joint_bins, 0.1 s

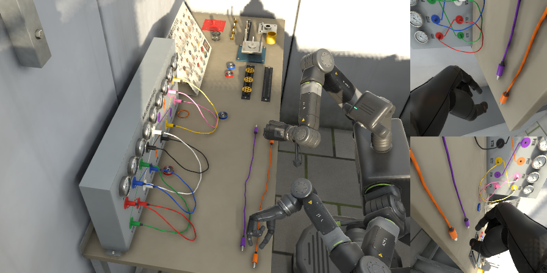R joints 150 11 -112 117 84 -108 75, 465 -126 70, 4 -77 -64, 100 2 3, 9, tips 15 29 124, 15 64 126, 6 43 74, -10 40 66, -21 39 60. L joints 147 66 -114 132 50 -97 34, 498 383 70, 12 75 -65, -99 13 -5, 9, tips 16 -30 124, 15 -64 126, 7 -43 74, -10 -40 66, -21 -39 59. Torso joints 112. Base. Camera 558 1029 1182, 11 -70 -71, -99 -16 0

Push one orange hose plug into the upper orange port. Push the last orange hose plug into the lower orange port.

127 128 127 128 129 127 130 24 128 128 128 128 128 128 128 128 128 128 128 128 128 128 128 127 128 127 129 126 126 130 23 128 128 128 128 128 128 128 128 128 128 128 128 128 128 128 128 128 128 128
